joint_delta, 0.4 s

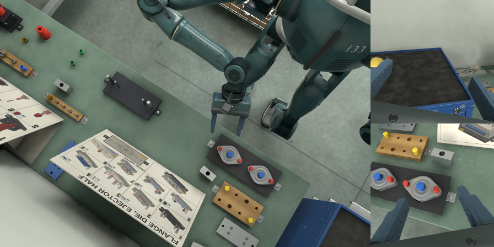R joints 84 51 -95 138 -140 68 72, 420 -97 933, 61 30 -73, 43 -90 -1, 71. L joints 13 18 67 142 73 -95 148, 345 421 1116, 99 -13 -7, -15 -96 -25, 110. Torso joints 355. Base. Camera 620 -114 1902, -15 -10 -98, -55 84 0

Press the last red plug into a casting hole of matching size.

R519535521553525520504504 L500500499500499500500500 B500500500
